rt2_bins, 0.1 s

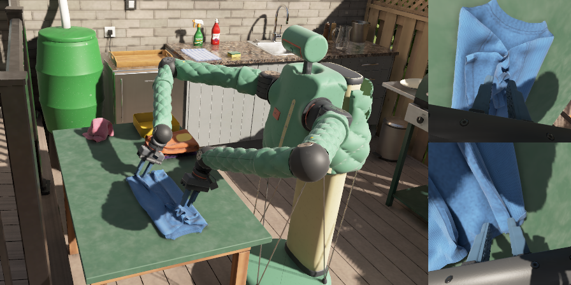R 752 -177 832, 47 0 -88, 88 0 47, 26. L 667 166 869, 39 1 -92, 92 8 39, 23. Base. Camera 1232 1521 1856, -40 -81 -44, -91 41 7

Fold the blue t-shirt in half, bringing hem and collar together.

0 123 128 129 129 132 126 195 139 125 131 128 137 138 217 128 128 128
